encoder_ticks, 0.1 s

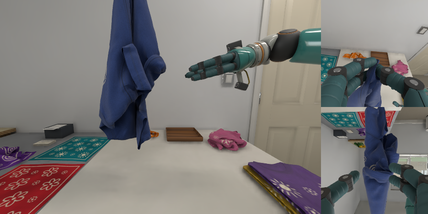R joints 65 57 -37 84 -44 63 27, 526 -91 1152, 4 96 -29, -100 3 -6, 48, tips 0 -33 146, 12 32 147, -12 32 147. L joints 126 55 -61 90 -102 87 -24, 528 71 1424, 82 -16 -55, -9 -98 17, 0, tips 0 5 142, 12 -5 144, -12 -6 145. Torso joints 487. Base. Head 0 8. Camera 201 0 1105, 99 0 -14, 0 -100 0
2792,2697,1629,3002,1551,2764,2353,48,0,-33,146,12,32,147,-12,32,147,3486,2677,1354,3069,892,3033,1770,0,0,5,142,12,-5,144,-12,-6,145,487,0,0,2048,2048,2138

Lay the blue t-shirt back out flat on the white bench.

2800,2690,1632,3013,1562,2759,2372,48,0,-33,146,12,32,147,-12,32,147,3486,2677,1354,3069,892,3033,1769,0,0,-14,131,12,10,136,-12,11,136,487,0,0,2048,2048,2139
